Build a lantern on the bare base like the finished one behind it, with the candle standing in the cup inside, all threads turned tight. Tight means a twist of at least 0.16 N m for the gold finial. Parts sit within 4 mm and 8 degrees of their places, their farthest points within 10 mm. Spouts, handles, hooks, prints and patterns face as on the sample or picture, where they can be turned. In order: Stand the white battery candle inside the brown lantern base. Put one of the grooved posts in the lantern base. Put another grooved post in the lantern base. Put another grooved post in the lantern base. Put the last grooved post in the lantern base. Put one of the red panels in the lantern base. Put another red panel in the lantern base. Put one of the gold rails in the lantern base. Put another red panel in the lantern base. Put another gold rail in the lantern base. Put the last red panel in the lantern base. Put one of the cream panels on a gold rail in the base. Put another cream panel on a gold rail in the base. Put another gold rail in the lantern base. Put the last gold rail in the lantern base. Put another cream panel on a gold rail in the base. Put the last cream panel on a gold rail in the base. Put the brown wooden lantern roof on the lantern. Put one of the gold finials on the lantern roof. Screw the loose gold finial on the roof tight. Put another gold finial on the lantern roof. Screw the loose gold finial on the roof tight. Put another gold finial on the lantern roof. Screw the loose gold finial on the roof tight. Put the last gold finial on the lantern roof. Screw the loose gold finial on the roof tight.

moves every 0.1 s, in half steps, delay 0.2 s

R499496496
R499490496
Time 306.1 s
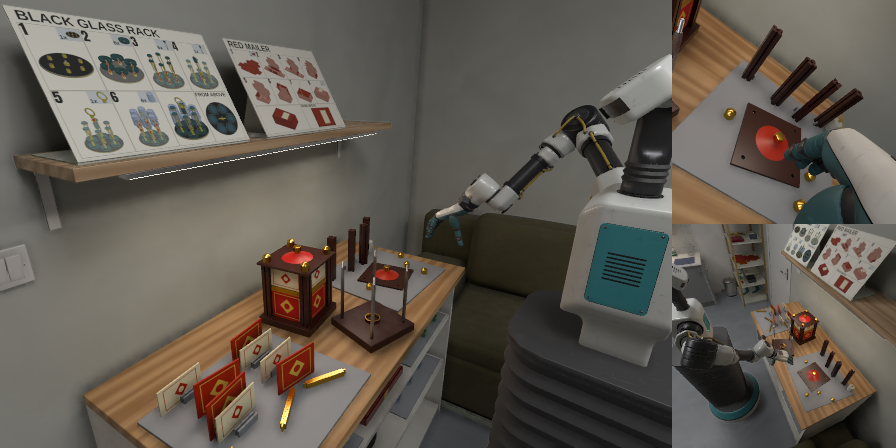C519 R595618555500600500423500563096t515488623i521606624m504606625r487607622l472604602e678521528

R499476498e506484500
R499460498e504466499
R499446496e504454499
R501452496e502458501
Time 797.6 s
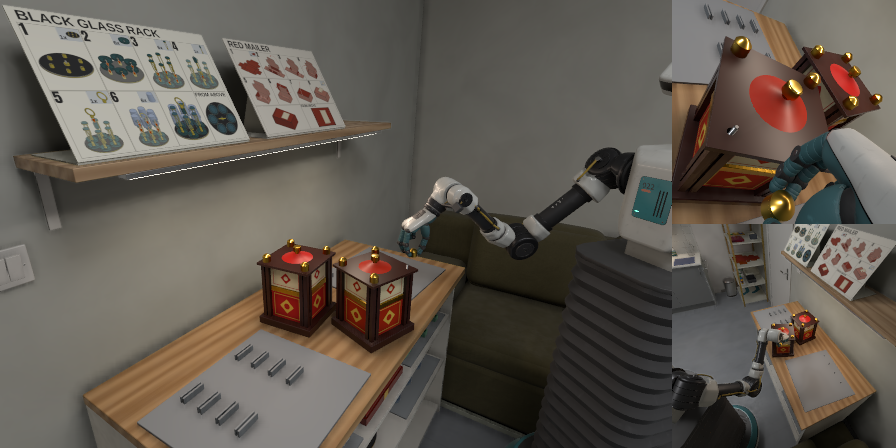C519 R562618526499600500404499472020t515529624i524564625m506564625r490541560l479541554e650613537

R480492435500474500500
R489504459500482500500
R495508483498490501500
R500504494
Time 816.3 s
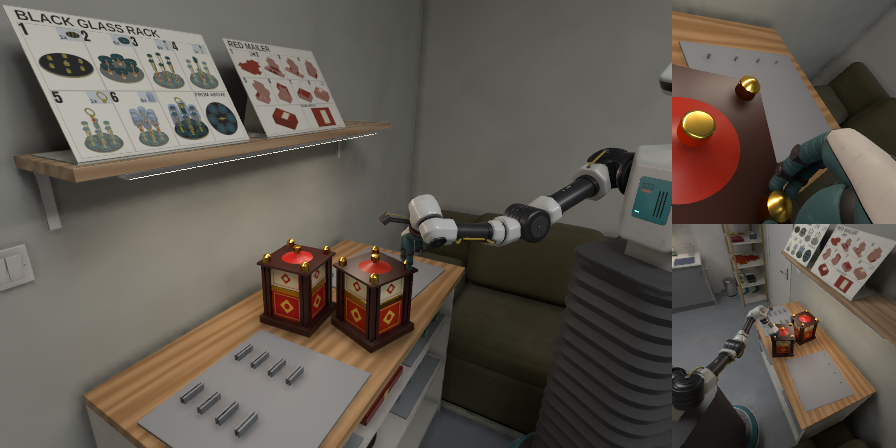C519 R556620510501600500493500600026t515526624i524566625m507569625r490543556l478542551e635586499

R501498498500396500500t500499500m500499500r500499502l500500503
R504496499500386500500r500498506l501498505
R504496501500382500500r500498504l501497504
R504496499500382500500r500498506l501498504
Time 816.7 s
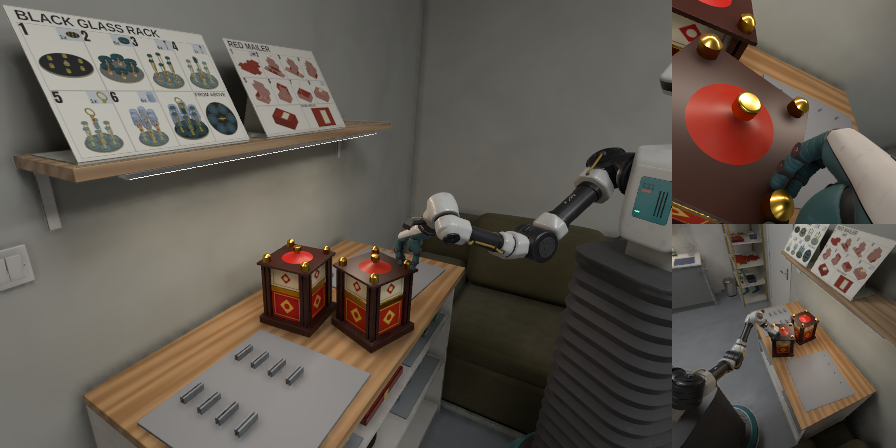C519 R556620510501600500432501573028t515525624i524568625m507568625r490542558l478541554e645603503

R501496498500382500500r500499505l500499504
R501496498501380502500l500500503
R502496499498380501500r500500502
R504496499498380501500r500500501
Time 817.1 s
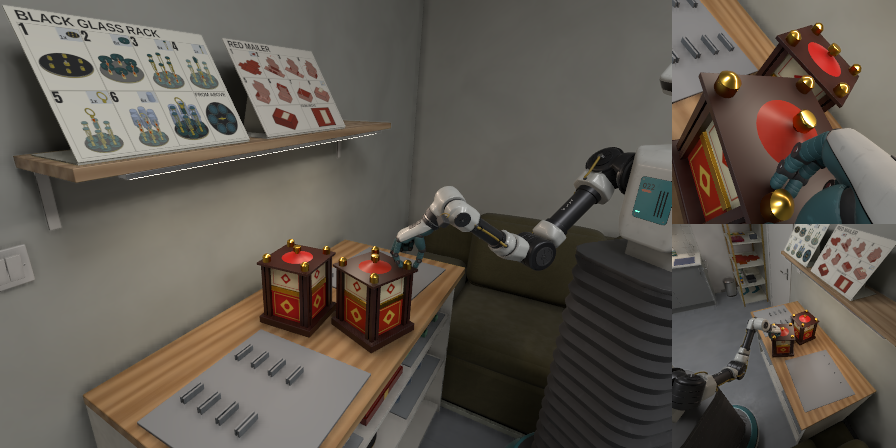C519 R556620510501600501400501501028t515525624i524568625m507568625r490540565l478539559e648611515

R504494499498382499500
R504494499498380499500
R504496499499382498500
R504496499498386501500t500505500i500496500m500496500
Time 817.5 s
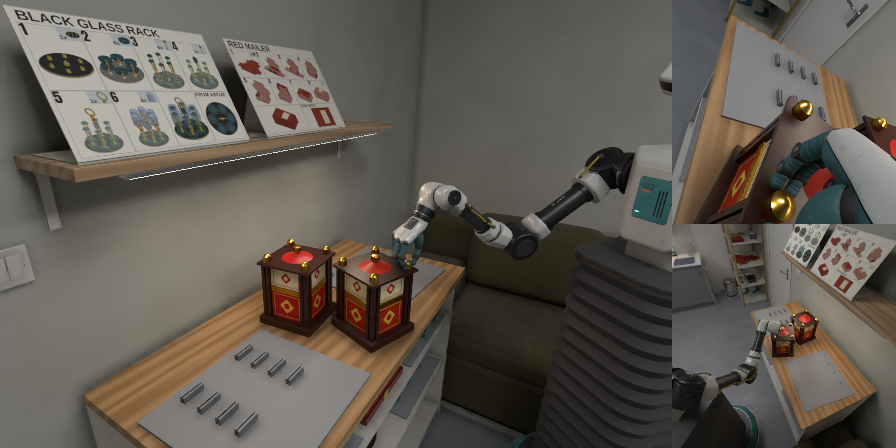C519 R556620510500600501430501428028t515525624i524568625m507568625r490540566l478539559e642606531

R504494499498396499500
R504494499498416499500t500505500i500496500m500496500
R503494497498440501500t500504500i500496500m500501500
Rt499500500i500496500m500501500
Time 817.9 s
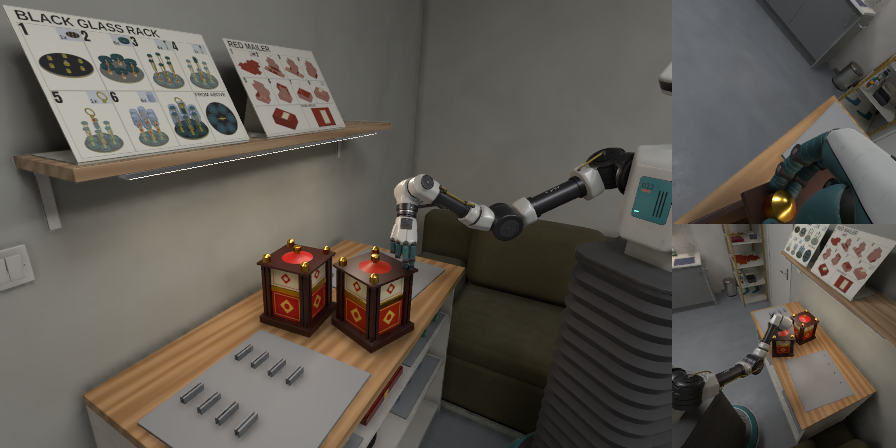C519 R556620510500600500494500400021t516529625i524564625m507565625r490540566l478539559e631590531

R504494499500504500500t499502499i499501500m500499500
R504496499502536499500t499507498i499499499m500496499
R502496499502566499500t500513496i499497498m499494498r500500497l501500497
R504496499501590502500t501516496i499494499m499493498
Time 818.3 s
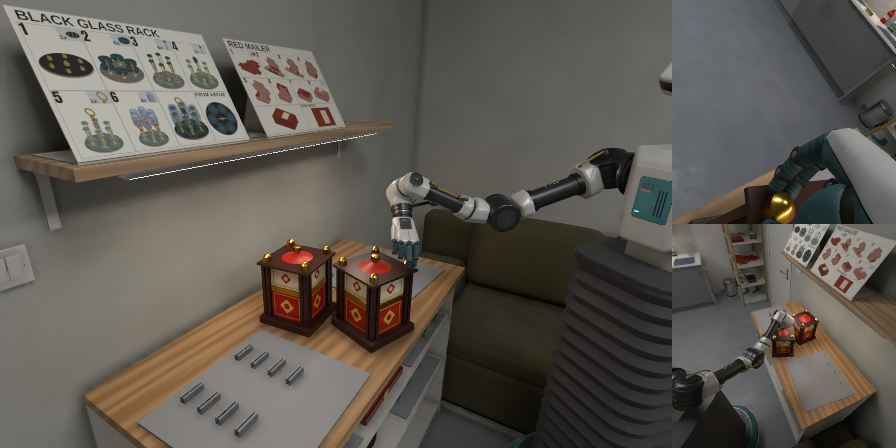C519 R556620510500600500496500400020t515529624i524563625m507565625r490540566l478539559e631589531

R504496499501608502500t502514496r500500497
R503496497500616500500t501513496m500493497r500500497l501501498
R501496498500618500500i499494498m500492497l501501498
R501496498500618500500r500500497l500500498
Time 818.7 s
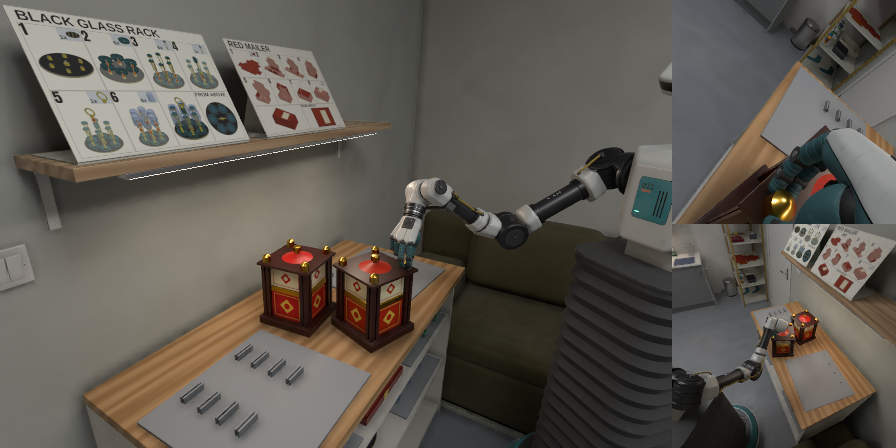C519 R556620510500600501434500425017t515531624i524563625m506565625r490540562l479539556e642605532

R502496499502620499500r500500497l500500498
R502496499502620499500
R502496499502620499500r500501498l500501498
R502496501502620499500
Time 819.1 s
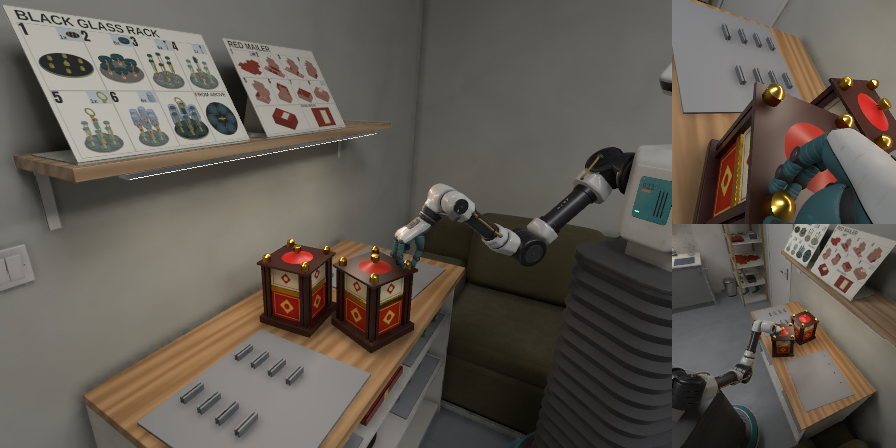C519 R556620509500600500400500496017t515531624i523562625m506565625r490540559l479540553e648611517

R502496501504620499500
R504496501504620499500r499501499l500501499
R504496501502620499500
R504496501502612499500
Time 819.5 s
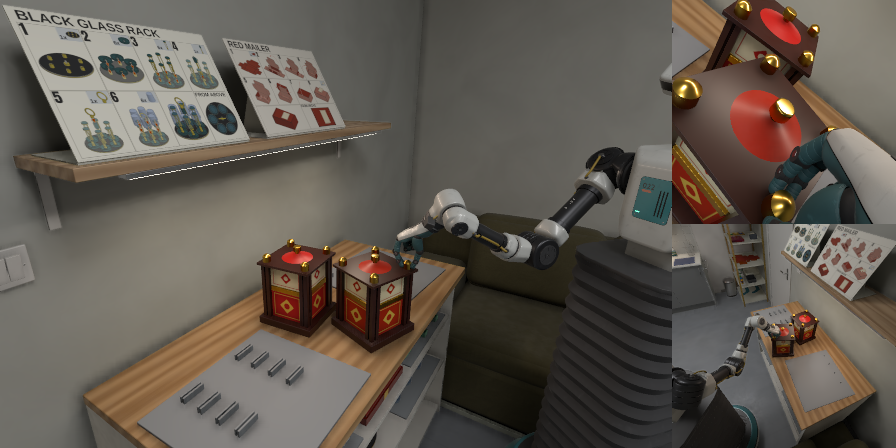C519 R556620509501600500428501570017t516531624i524563625m506565625r490541557l478541552e646604503

R505494503502598499500r500501499
R507494502502582499500t500508498i499497499m500496498
R507494502500560500500t500501500i500499500m500499500r500500501
R506494500500538500500t500499500i500502500m500502500r500499501
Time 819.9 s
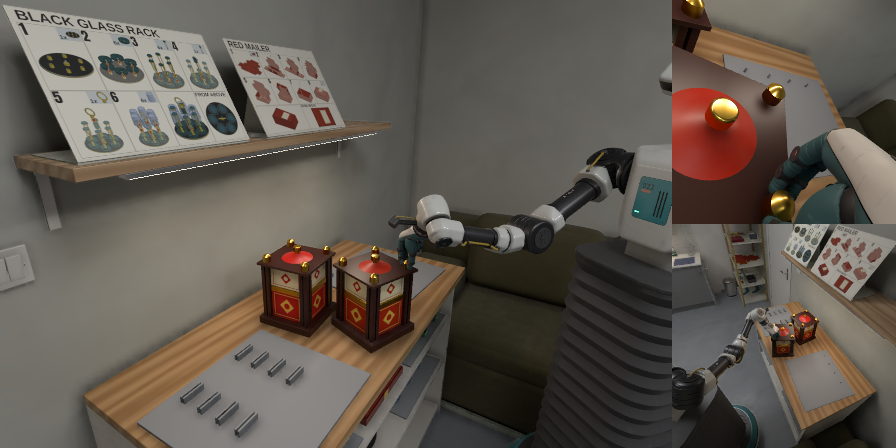C519 R555620509501600500489500599018t516531624i524563625m506564625r490542556l478542551e636588499

R506496500498518501500t500497500i500504500m500504500
R504496501498506501500i500504500m500504500
Rm500502500
Rt499499499
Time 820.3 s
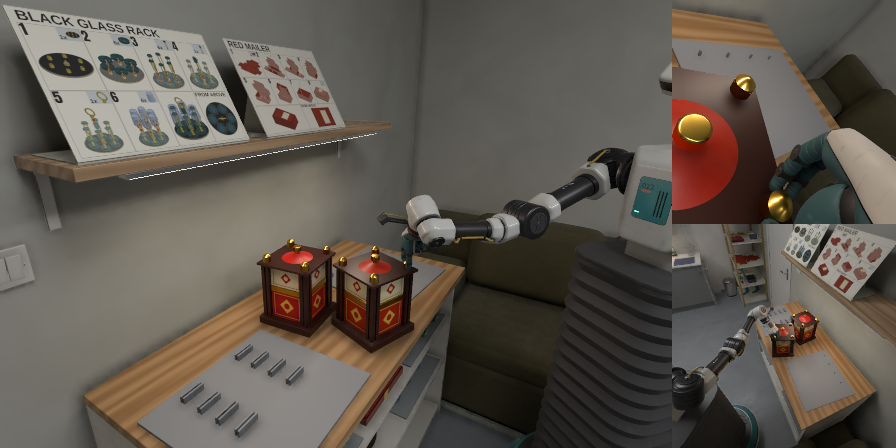C519 R556620510501600500506500600025t516527624i524566625m506568625r490541557l478542551e633581499

hold
hold
R503496497500488500500
R504496499500472500500
R506498498500446500500l500500501
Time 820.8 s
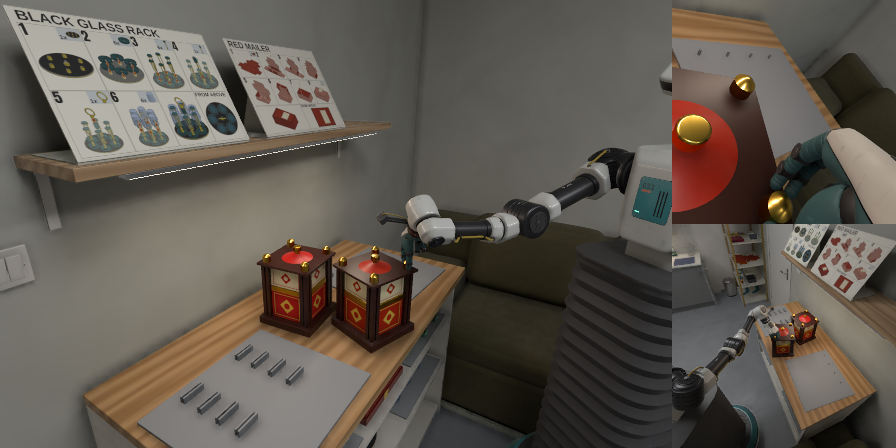C519 R556620510501600500506500600027t516526624i524567625m506568625r490541557l478542551e633581499

R504498499500426500500t500499501r500499503l500500503
R503498497500404500500i500501500r500499506l500499503
R503496497500392500500m500501500l501498505
R504496499501384502500l501498504
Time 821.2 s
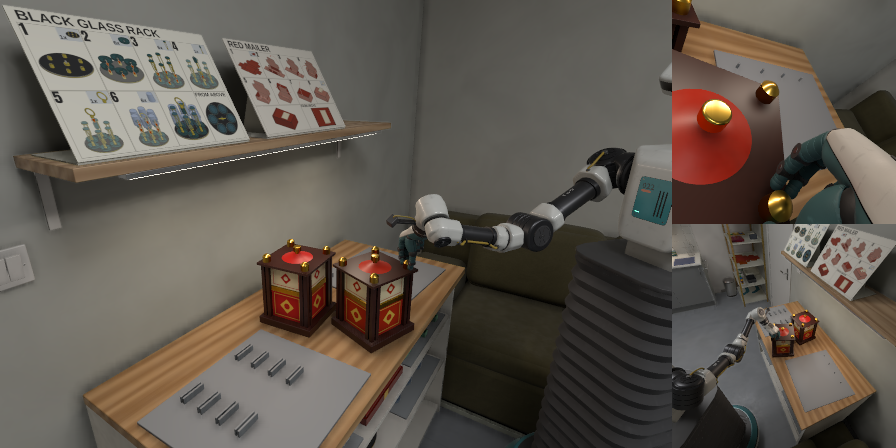C519 R556620510501600500466501594027t516525624i524567625m506568625r490540559l478541553e641597501

R502494501501382502500r500500502l500500503
R502494499501382502500r500500502l500500502
R502496499500380500500r500500502
R503496497500380500500r500500502
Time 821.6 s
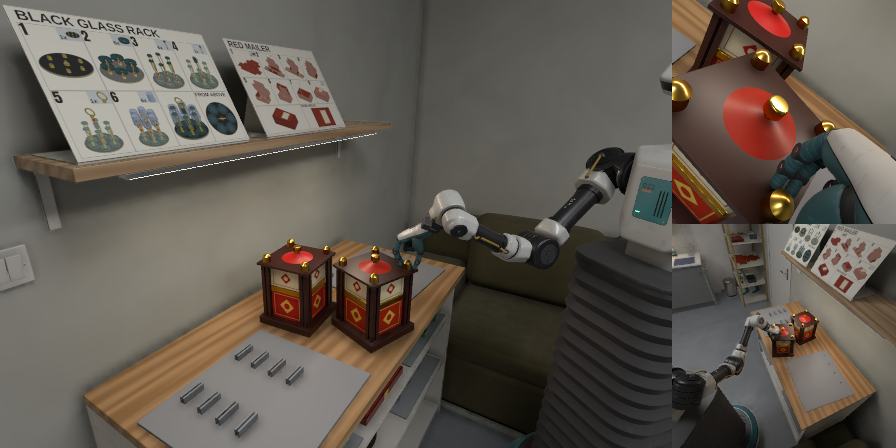C519 R556620510501600500409500543029t515525625i524568625m506569625r490540564l478540558e649609509

R504496499500382500500l501499501
R503496497498382501500
R504496499498380499500
R504494499498380499500
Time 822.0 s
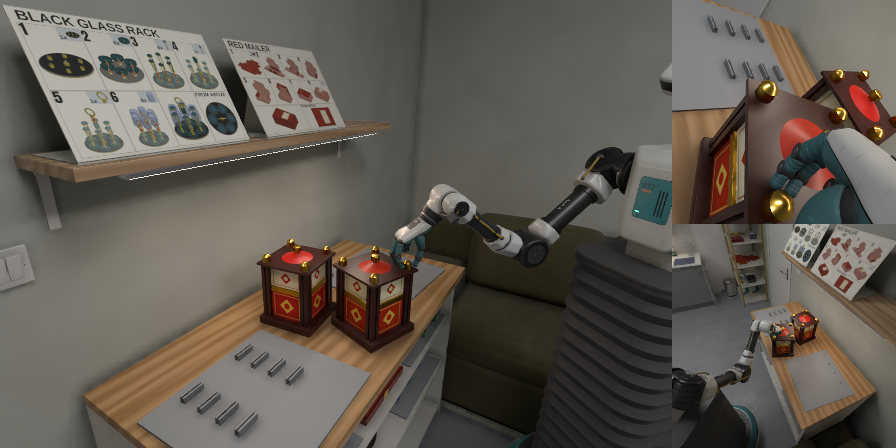C519 R556620510500600502407500464029t516525625i524568625m506569625r490540566l479539559e646610526

R502494499498382499500t499505500i500496500m500496500
R502494499498390499500
R504494499498402499500t500505500i500496500m500495500
R506494498498426501500t500505500i500496500m500495500
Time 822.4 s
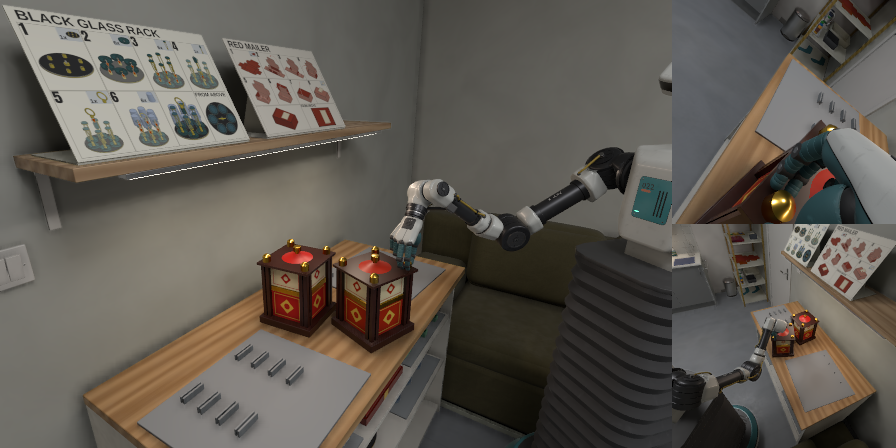C519 R556620510499600501462501407024t515527625i524566625m506567625r490540566l479539560e635597533

R505494497500452500500t500500499i500495500m500501500
R504494499500486500500t500504499i499500500m500499500
R504494499500516500500t500510497i499499499m500497498r500500498l500501499
R502496501501550502500t500513497i499498499m500495498r500500497l500500497
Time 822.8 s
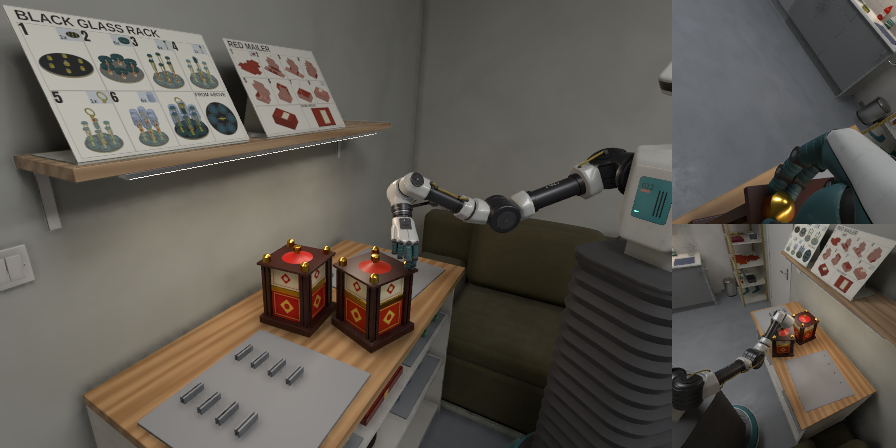C519 R556620510500600500507500400020t516528625i524562625m506565625r490540566l479539560e629585530

R502496499502576501500t500510497r500500497
R503496497502600499500t500510497r500500497l501500497
R503496497500612500500i500496499m500494498r500500497
R501496498500616500500t500510497i500495498r500500497l501501498
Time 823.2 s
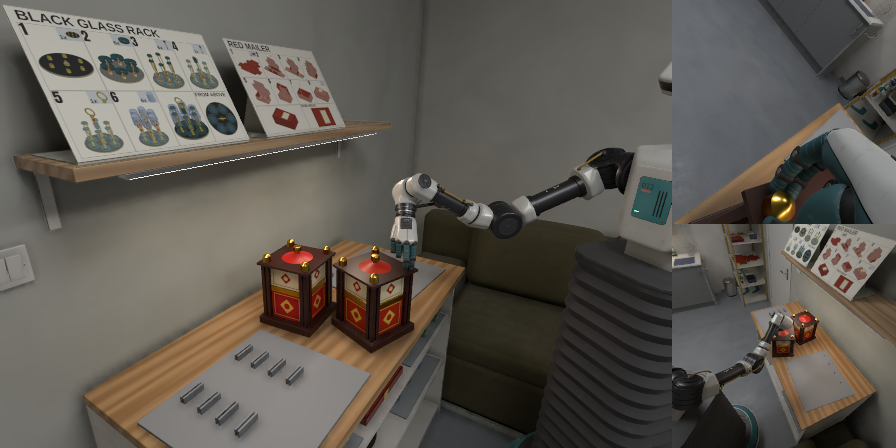C519 R556620510500600501470501405018t515531624i523563625m506565625r490540563l479539557e637599533

R501496498500618500500t501512497m499493498r500500497l500500498
R501496498500620500500t501513496i499495498m499492497l500500498
R502496499502620501500r500501497l500500498
R502496499502618499500l500501498
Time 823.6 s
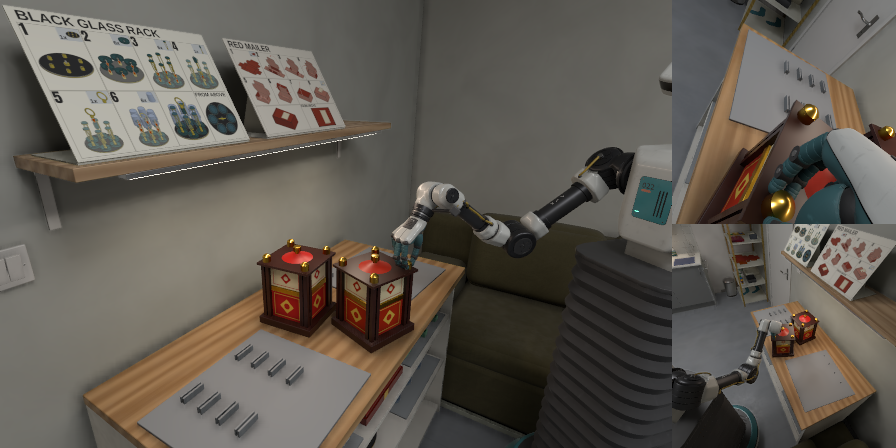C519 R556620510500600500411500455017t515531624i524562625m506565625r490540560l479540554e647611524

R502496501502618499500t500511497i499496499m500494498
R502496501502620499500t500510497i499497499r500501499l500501499
R502496501504620499500t500509498l500501499
R504494501504620499500r499501499
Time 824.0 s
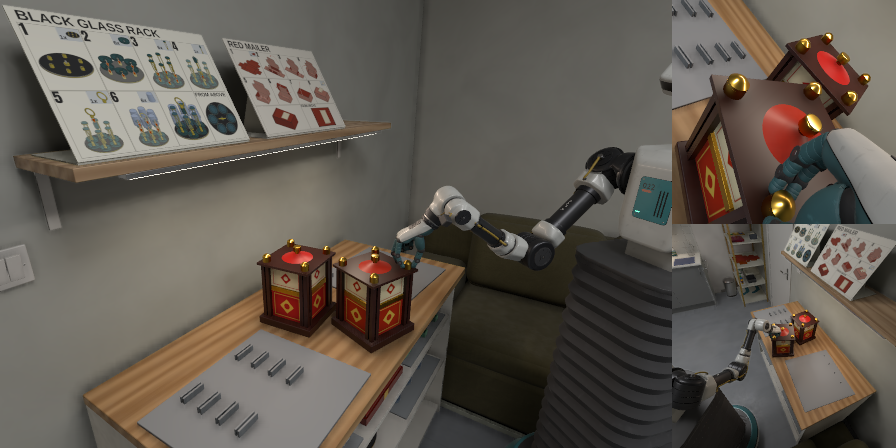C519 R556620509500600499406501534017t515531624i524563625m506565625r490541557l479540552e648608508

R504494501502618499500r499501499l500501499
R504494501502606499500t500511497i499495499
R505494503500594500500r500501500
R507494502500572500500t500505499i500498500m500497499
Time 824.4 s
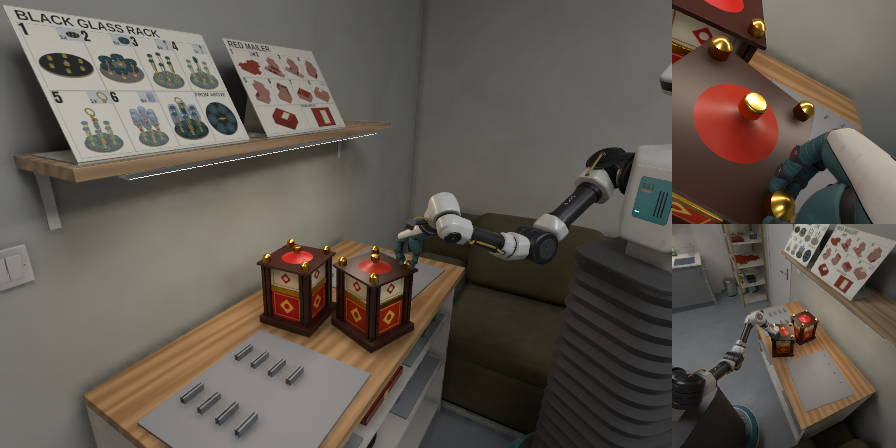C519 R555620509501600500459501591018t516531624i524563625m506565625r490542556l478542551e640594500

R507494502500552500500t500499500i500501500m500501500r500499500
R506496500500520500500t500498500i500503500m500503500r500499500
R506496500500492500500t500497500i500505500m500504500
R504496499500458500500m500503500
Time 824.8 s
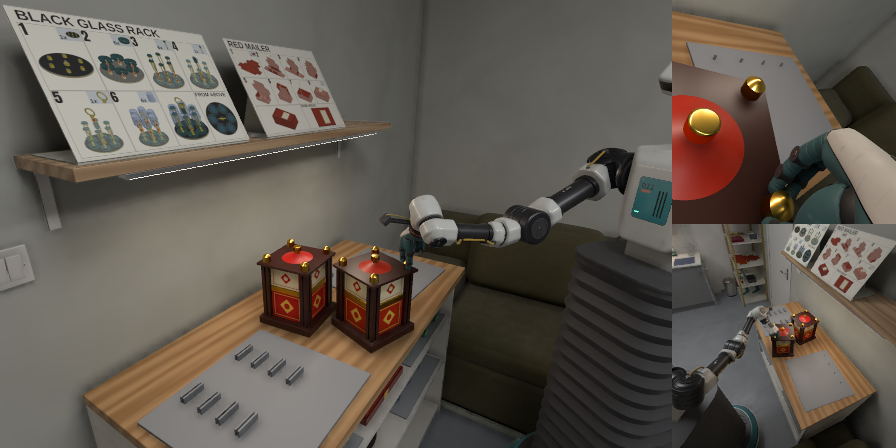C519 R556620510501600500503500600021t516529625i524564625m507565625r490542556l478542551e633582499

R501496498498432501500i500501500
R501498498498410501500i500499500
R504498499500394500500t499498500i500499500r500499502l500499501
R504498499500384500500i500501500r500499504l500499503
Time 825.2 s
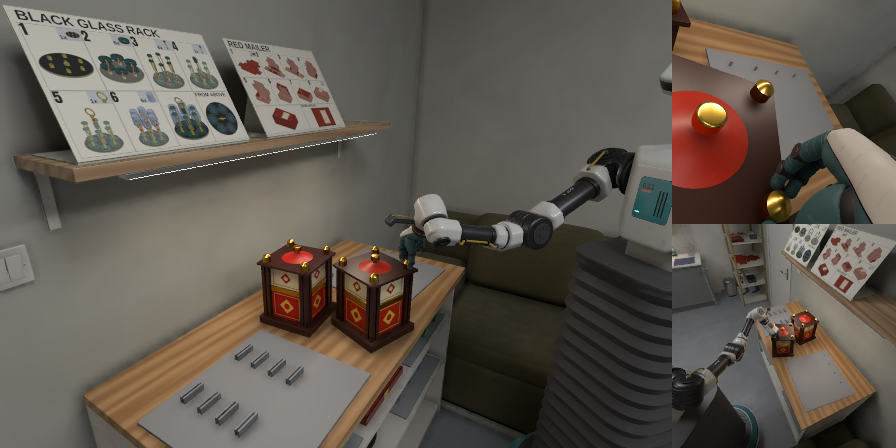C519 R556620510501600499471501596026t516526625i524567625m507569625r490541556l478542551e640595501

R504496499501382502500l501497505
R502496499501382502500r500500506l501498506
R502496499501380502500i500501500l500500503
R502496499500380500500r500500504l500501503
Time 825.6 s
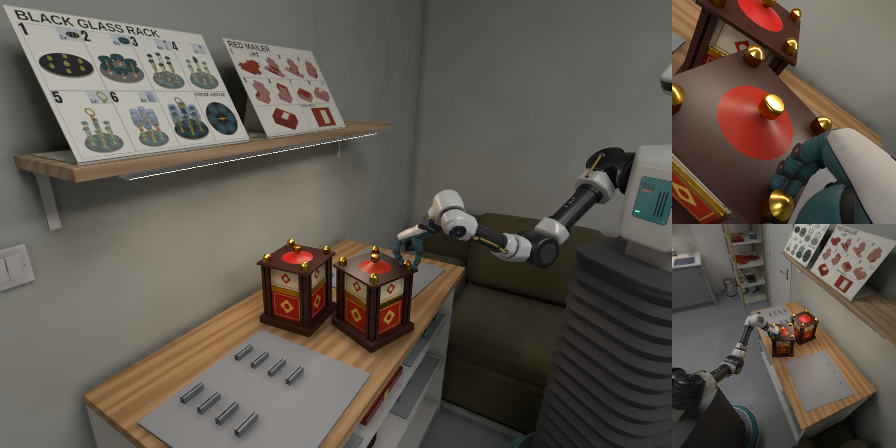C519 R556620510501600500412501548028t515525625i524568625m507569625r490540560l478539555e648609508

R503496497500382500500l500500502
R503496497500382500500r500500502l501499502
R504496499498380501500
R502494499498380499500
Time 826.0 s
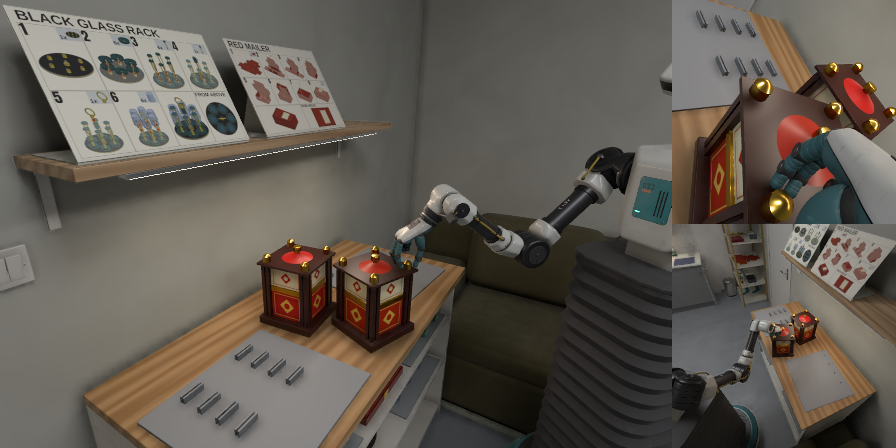C519 R556620510500600502405501469029t515525625i524569625m507569625r490540565l478539559e646610524

R502494499498382499500t500502499m500499500
R504494499498388499500t500506499i500496500m500495500
R504494499498398499500t500505500
R504494499500418500500i500496500m500495500
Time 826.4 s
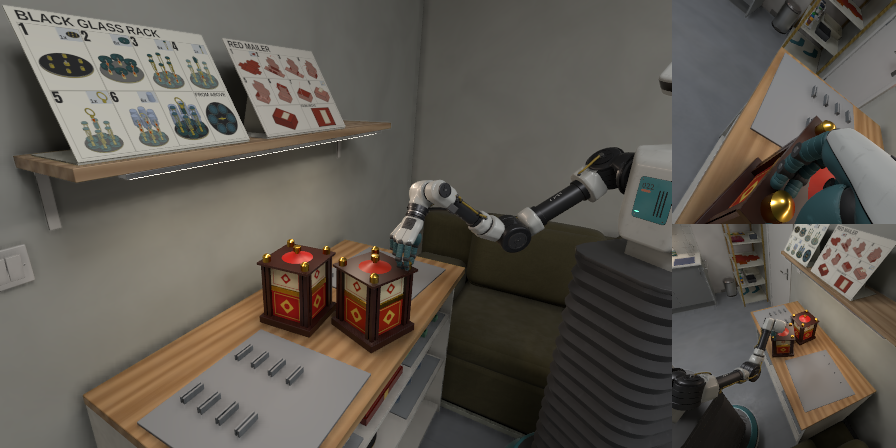C519 R556620510499600501457500410027t515526624i524568625m507568625r490540566l479539559e636598533

R505494497500442500500t499498500i500496500m500501500
R506494498500468500500i500496500m500501500
Rt499501500i500498501m500499500
R504496501500498500500t500508499i499500500m500496499r500500499
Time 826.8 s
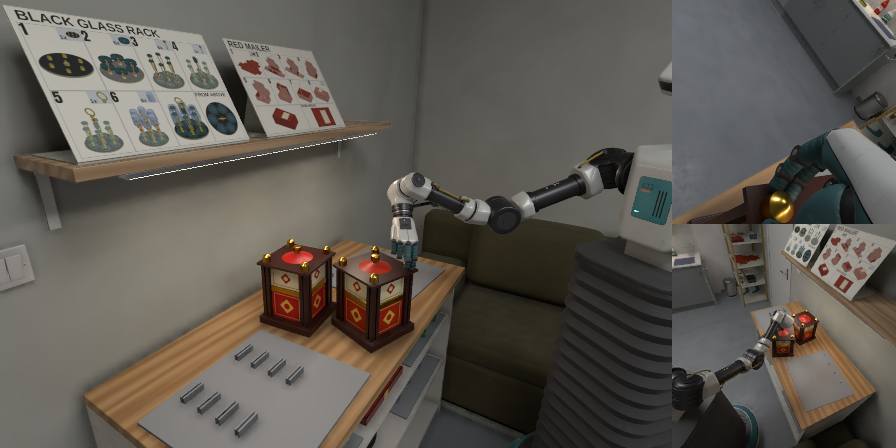C519 R556620510499600500506500400022t515527625i524563625m506565625r490540566l479539559e629585530

Rt501512497i499497498m500494498r500500497l500500498
R504496499500500500500t501509498i499498498m500496498l501500497
R503496497500502500500t501509498i500497499m499494498r500500497
R503496497500514500500t501509498r500500497l501501497
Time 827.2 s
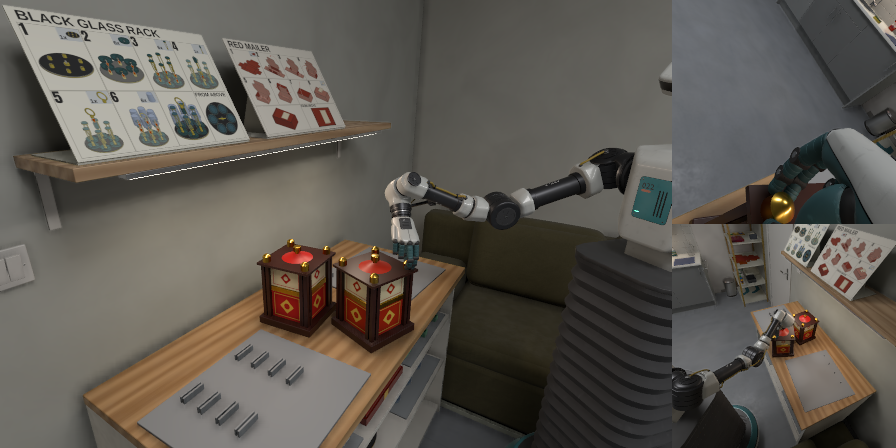C519 R556620510499600500509500400018t515530624i523562625m507564625r490540564l479539558e628584530

R503496497500530500500i499496499r500500497
R504496499501556502500t501510497r500500497l500500498
R502496499502580501500t501511497r500500497l500500498
R502496499502602499500m500494498l500500498
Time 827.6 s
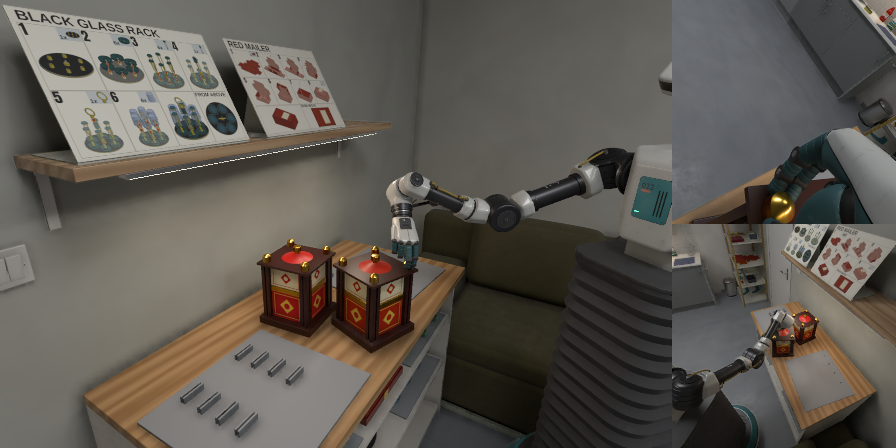C519 R556620510500600500496500400018t515529624i523562625m506564625r490540561l479540555e632591532

R501496498500612500500t500511497r500501498l500501498
R503496497500618500500t500512496i500495498m500493497
R502496499500618500500t500513496i500494498m500492497r500501498l500501499
R502496499500620500500r499501499l500501499
